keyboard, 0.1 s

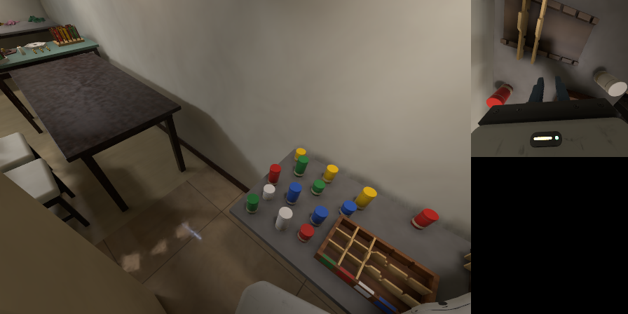R 758 638 186, 0 100 0, -33 0 -94, 22. Base. Camera 773, 0 71 71, 100 0 0

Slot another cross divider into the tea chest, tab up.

> d19 f2 s4 e4
